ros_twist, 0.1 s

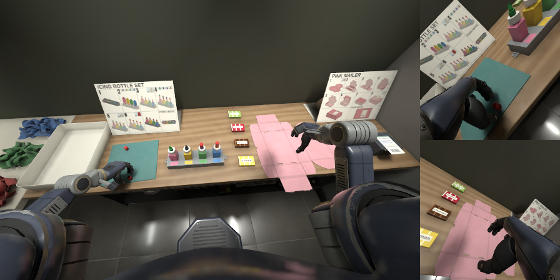R 410 -398 217, 0 0 -100, 97 -25 0, 68, tips 15 5 124, 24 88 125, 7 88 125, -10 41 66, -22 39 59. L 384 382 44, 0 0 -100, -96 27 0, 31, tips 15 -24 124, 24 -70 125, 6 -70 125, -10 -40 66, -22 -39 59. Base. Camera 104 -5 710, 57 -4 -82, -7 -100 0

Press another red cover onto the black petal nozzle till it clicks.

right_twist: {linear: {x: 0.000, y: 0.000, z: 0.000}, angular: {x: 0.00, y: 0.00, z: 0.00}}
right_gripper: {position: 0.068}
right_thumb: {thumb_x: 0.000, thumb_y: 0.000, thumb_z: 0.000}
right_index: {index_x: 0.000, index_y: 0.000, index_z: 0.000}
right_middle: {middle_x: 0.000, middle_y: 0.000, middle_z: 0.000}
right_ring: {ring_x: 0.000, ring_y: 0.000, ring_z: 0.000}
right_little: {little_x: 0.000, little_y: 0.000, little_z: 0.000}
left_twist: {linear: {x: 0.000, y: 0.000, z: 0.000}, angular: {x: 0.00, y: 0.00, z: 0.00}}
left_gripper: {position: 0.031}
left_thumb: {thumb_x: 0.000, thumb_y: 0.000, thumb_z: 0.000}
left_index: {index_x: 0.000, index_y: 0.000, index_z: 0.000}
left_middle: {middle_x: 0.000, middle_y: 0.000, middle_z: 0.000}
left_ring: {ring_x: 0.000, ring_y: 0.000, ring_z: 0.000}
left_little: {little_x: 0.000, little_y: 0.000, little_z: 0.000}
cmd_vel: {linear: {x: 0.000, y: 0.000}, angular: {z: 0.00}}
